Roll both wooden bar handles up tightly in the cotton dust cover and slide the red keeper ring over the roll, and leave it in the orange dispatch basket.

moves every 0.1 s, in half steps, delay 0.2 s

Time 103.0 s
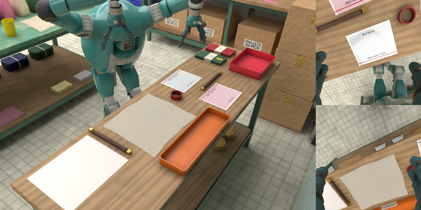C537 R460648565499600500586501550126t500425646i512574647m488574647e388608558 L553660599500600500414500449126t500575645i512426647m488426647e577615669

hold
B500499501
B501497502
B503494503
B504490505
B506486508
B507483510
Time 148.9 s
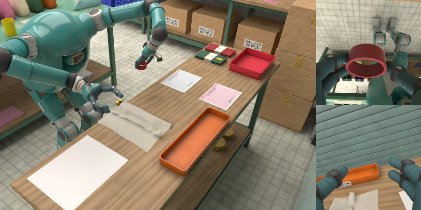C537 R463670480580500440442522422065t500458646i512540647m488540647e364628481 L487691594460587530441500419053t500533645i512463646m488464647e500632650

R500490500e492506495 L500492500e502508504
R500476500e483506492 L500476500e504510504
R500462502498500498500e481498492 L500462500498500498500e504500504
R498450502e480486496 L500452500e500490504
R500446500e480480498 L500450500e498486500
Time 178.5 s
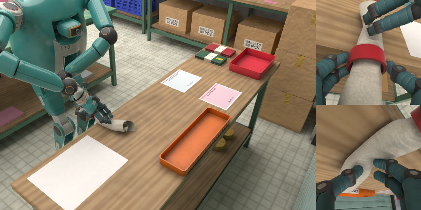C537 R455709501564576510484500599016t500483646i512516647m488516647e356624484 L435716518567546443446479419053t500534645i512464646m488464646e446651593

R496488500 L500488500
R489466491 L500488500
R482442478i500501500 L500490500
R473424465502498500500i500499500e460438496 L500492500
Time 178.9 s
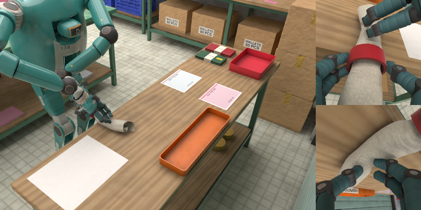C537 R454707500563577511483500599016t500483646i512517647m488516647e354621484 L435713518567547443445479419053t500534645i512464646m488464646e447650592

R468414459i500498499 L500488502
R466410455500492504500 L498472502
R464410452497484508500t500496500i500503500m500504500 L500450500
R466410453495474510500t500488500i500512500m500512500 L506426503
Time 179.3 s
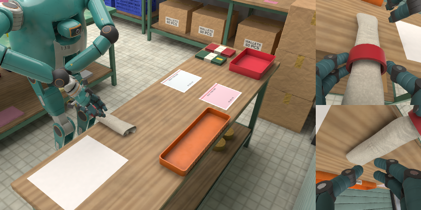C537 R448690492563577511483500598016t500483646i512516647m488516647e344609483 L435711518567547443446479419053t500534645i512464646m488464646e448648592

R468408453495466512500t500480500i500520500m500520500 L515410508
R472404455492462515500t500482500i500519500m500519500 L529404515
R474404457490460515500 L542408522500500498500
R476406457490458515500 L556418528500500496500
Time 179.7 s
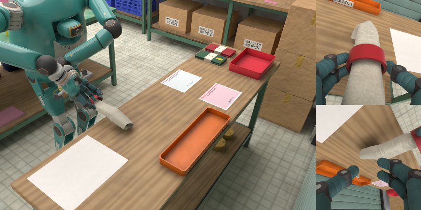C537 R441670481554582519464503593043t500469646i512529647m488529647e338604484 L437694519567547443446479419053t500534645i512464646m488464646e456637593

R478410460492458517500 L565426532502498496500
R483422464490460517500 L571434537503498494500
R487436471490462517500 L575440539503498494500
R488450479490464515500 L579444540503498494500
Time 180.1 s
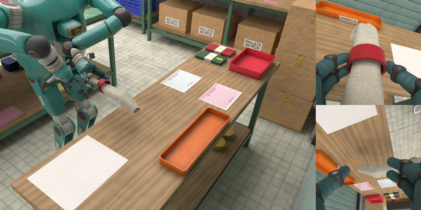C537 R435651473537589527437503578059t500462646i512538647m488538647e345599485 L449676525569546444446481418053t500534645i512464646m488464646e469624601

R491464485493470513500 L579446538503498494500
R497482492495482510500 L579446540503498494500
L577448540503498494500
L567452535503498494500
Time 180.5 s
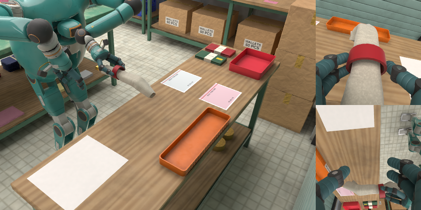C537 R433641469521594528420500560060t500461646i512538647m488538647e355597487 L466665534571544445446485417053t500534645i512464646m488464646e480613614

L555460530503498494500
L544470522
L533478515500498496500
L517488508
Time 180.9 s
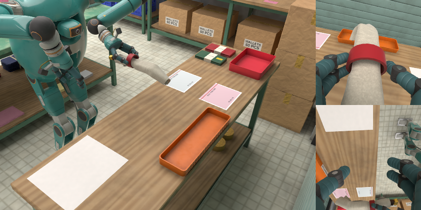C537 R433641469520594528420500559060t500461646i512538647m488538647e355597487 L480655541573543447446488416053t500534645i512464646m488464646e486606626

hold
hold
hold
hold
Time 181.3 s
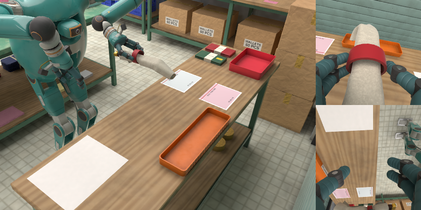C537 R433641469520594528420500559060t500461646i512538647m488538647e355597487 L483653543574542448447489416053t500534645i512464646m488464646e486605627

hold
L498500500
hold
hold
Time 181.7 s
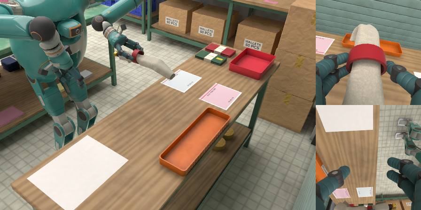C537 R433641469520594527420500559060t500461646i512538647m488538647e355597487 L483653543574542448447489416053t500534645i512464646m488464646e486605627

hold
hold
hold
hold
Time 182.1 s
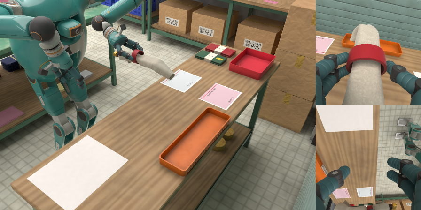C537 R433641469520594527420500559060t500461646i512538647m488538647e355597487 L483653543574542448447489416053t500534645i512464646m488464646e486605627

hold
B502500500
B503500500
B504500500
B505501500
B507501500
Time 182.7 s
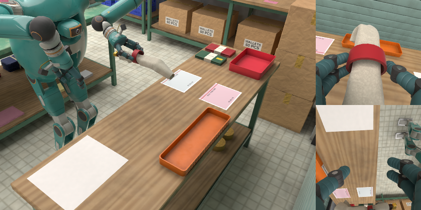C537 R433641468520594527420500559060t500461646i512538647m488538647e356597486 L484653542574542448447489416053t500534645i512464646m488464646e487605626

R500500500 B508501500
B508501500
L500500500 B509501500
B510500500
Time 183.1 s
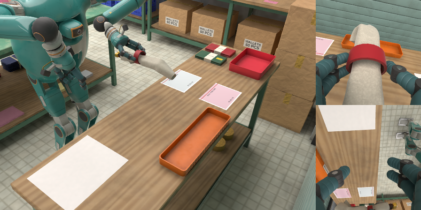C537 R436641467520594527420500559060t500461646i512538647m488538647e359597485 L487653541574542448447489416053t500534645i512464646m488464646e490605625

B510500500
B510501500
B511501500
B511501500
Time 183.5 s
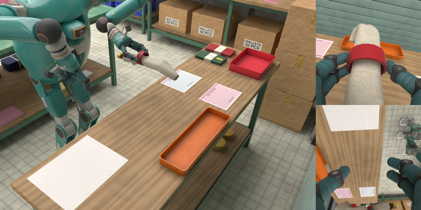C537 R440641464520594528420500559060t500461646i512538647m488538647e362597482 L490653538574542448447489416053t500534645i512464646m488464646e494605623

B510501500
B509501500
B508501500
B507501500
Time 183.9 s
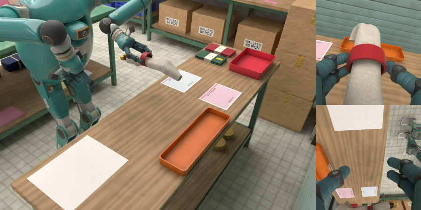C537 R444641462520594528420500559060t500461646i512538647m488538647e366597480 L494653536574542448447489416053t500534645i512464646m488464646e497605620

B507501500
B506500501
B504500501
B502500500
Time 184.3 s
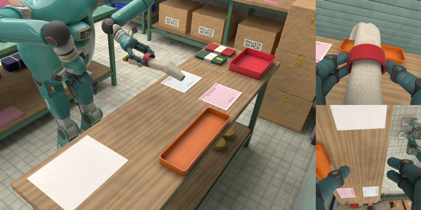C537 R446641460520594527420500559060t500461646i512538647m488538647e369597478 L497653535574542448447489416053t500534645i512464646m488464646e500605619

hold
B501500500
B502500500
B503500500
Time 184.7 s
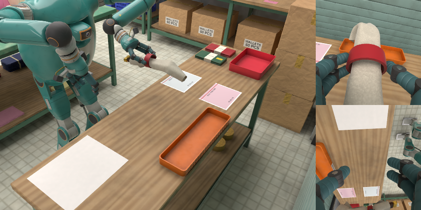C537 R447641460520594528420500559060t500461646i512538647m488538647e369597478 L497653534574542448447489416053t500534645i512464646m488464646e501605619

B505501500
B506501500
B507501500
B508500500
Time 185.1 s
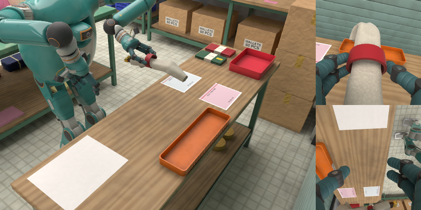C537 R448641459520594528420500559060t500461646i512538647m488538647e371597477 L499653533574541448447489416053t500534645i512464646m488464646e502605618

B509500500
B510501500
B510501500
B510501500
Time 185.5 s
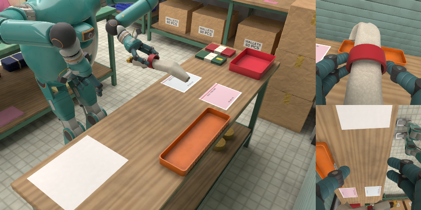C537 R451641457520594528420500559060t500461646i512538647m488538647e374597475 L502653531574542448447489416053t500534645i512464646m488464646e505605615

B510501500
B510501500
B510501500
B509501500
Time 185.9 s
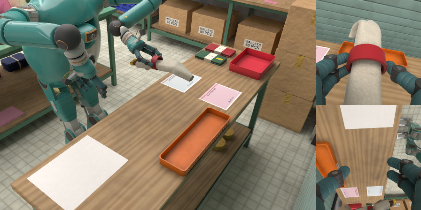C537 R455641455520594528420500559060t500461646i512538647m488538647e378597473 L506653529574542448447489416053t500534645i512464646m488464646e509605613

B508501500
B507500500
B505500500
B504500500
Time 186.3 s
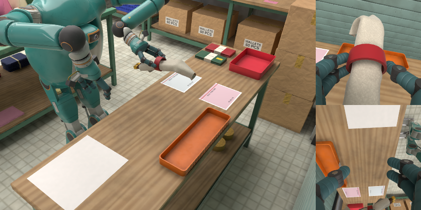C537 R459641453520594528420500559060t500461646i512538647m488538647e381597471 L509653527574542448447489416053t500534645i512464646m488464646e512605611

hold
hold
B501500500
hold
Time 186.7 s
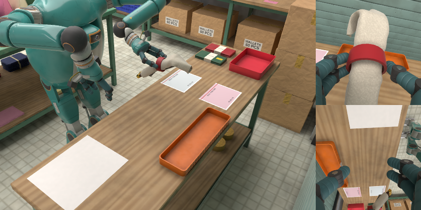C537 R460641452520594528420500559060t500461646i512538647m488538647e382597470 L510653526574542448447489416053t500534645i512464646m488464646e513605611

hold
B501501500
B502501500
hold
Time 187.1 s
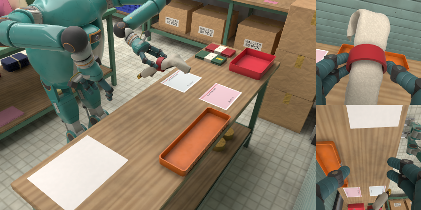C537 R460641452520594528420500559060t500461646i512538647m488538647e382597470 L510653526574542448447489416053t500534645i512464646m488464646e513605611

B502500500
B503500500
B503500500
B503500500
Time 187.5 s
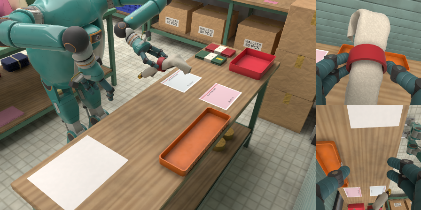C537 R461641452520594528420500559060t500461646i512538647m488538647e383597470 L511653526574541448447489416053t500534645i512464646m488464646e514605610

B504500501
B504500501
B504501500
B504501499
